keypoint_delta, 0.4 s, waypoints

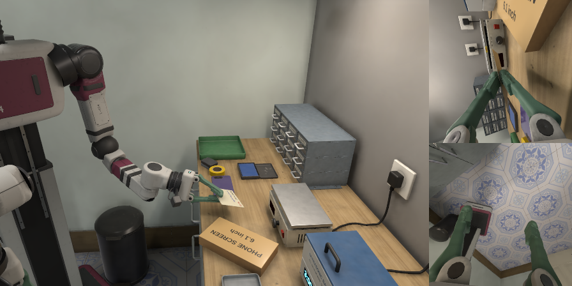R -302 424 271, 0 100 0, -65 0 -76, 100. L 15 512 743, 95 27 -12, -29 94 -16, 0. Camera 589, 0 41 91, 100 0 0

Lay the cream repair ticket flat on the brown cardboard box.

R500500500 L535452411468563543476569553
